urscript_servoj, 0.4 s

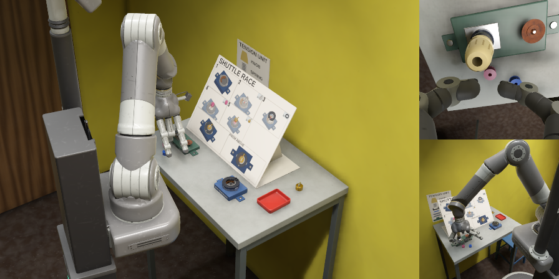R joints -64 30 0 110 -12 48 140, 281 460 897, -1 0 -100, 3 -100 0, 21, tips 0 -24 158, 30 124 157, 0 21 160, -30 124 157. Torso joints 743. Camera -224 -1346 2263, 28 75 -60, 94 -35 0
servoj([-1.1184, 0.5157, 0.0038, 1.9143, -0.2169, 0.8357, 2.4426])
rq_move(220)
set_thumb([0.000, -0.024, 0.158])
set_index([0.030, 0.124, 0.157])
set_middle([0.000, 0.021, 0.160])
set_ring([-0.030, 0.124, 0.157])
set_torso([0.743])

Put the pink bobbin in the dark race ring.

servoj([-1.1111, 0.5248, 0.0127, 1.9212, -0.2166, 0.8145, 2.4192])
rq_move(219)
set_index([0.030, 0.125, 0.157])
set_middle([0.000, 0.021, 0.161])
